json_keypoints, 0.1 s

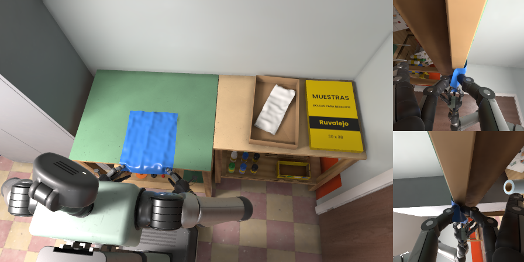R 341 -128 793, 71 71 1, 1 0 -100, 0, tips 0 -6 146, 23 96 135, 0 11 146, -23 98 133. L 338 127 792, 71 -70 0, 0 0 100, 0, tips 0 6 146, 23 -95 136, 0 -9 149, -23 -95 136. Base. Camera -48 -402 2150, 42 10 -90, 10 -99 -6
{"right": {"points": [256.6, -212.5, 791.9, 341.4, -127.7, 802.5, 341.6, -127.8, 782.5], "thumb": [0.0, -5.9, 145.6], "index": [23.0, 96.5, 134.6], "middle": [0.0, 10.8, 145.8], "ring": [-23.0, 98.4, 132.7]}, "left": {"points": [252.6, 211.3, 791.9, 338.3, 127.5, 802.4, 338.4, 127.4, 782.4], "thumb": [0.0, 6.2, 146.4], "index": [23.0, -94.6, 135.8], "middle": [0.0, -8.9, 148.6], "ring": [-23.0, -94.7, 135.8]}, "base": [0.0, 0.0, 0.000]}

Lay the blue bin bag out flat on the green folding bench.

{"right": {"points": [257.4, -212.5, 794.1, 342.3, -127.8, 804.3, 342.5, -127.9, 784.4], "thumb": [0.0, 2.1, 142.1], "index": [23.0, 90.4, 138.5], "middle": [0.0, 2.9, 143.1], "ring": [-23.0, 92.4, 137.7]}, "left": {"points": [252.5, 211.2, 794.9, 338.2, 127.3, 805.6, 338.3, 127.3, 785.1], "thumb": [0.0, -3.7, 142.1], "index": [23.0, -87.9, 140.1], "middle": [0.0, 6.2, 141.9], "ring": [-23.0, -88.0, 139.4]}, "base": [0.2, 0.0, 0.000]}
